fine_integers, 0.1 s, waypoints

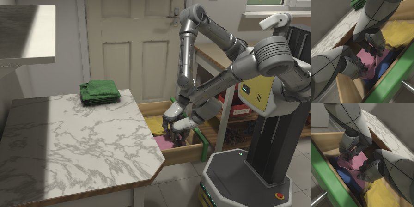R 570 40 719, -1 0 -100, 94 34 -1, 0, tips 17 42 135, 25 55 136, 6 54 136, -11 52 132. L 569 117 719, -2 -1 -100, -94 34 2, 0, tips 17 -43 135, 25 -52 135, 8 -53 136, -11 -51 131. Base. Camera 1023 995 1457, -31 -82 -49, -94 32 5
57025,3952,71890,-17900,-25641,67,0,1703,4192,13512,2518,5464,13589,626,5421,13570,-1125,5165,13172,56937,11746,71930,17954,-25553,-87,0,1726,-4308,13466,2537,-5218,13502,762,-5269,13611,-1128,-5116,13127,0,0,0

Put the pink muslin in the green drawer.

56877,3824,71913,-17930,-25728,-87,0,1967,6243,12747,2173,4125,13047,651,4926,13312,-1126,5159,13173,56815,11833,71946,17952,-25564,-104,33,1891,-6236,12745,2220,-4245,13089,636,-4579,13241,-1128,-5078,13168,25,6,0
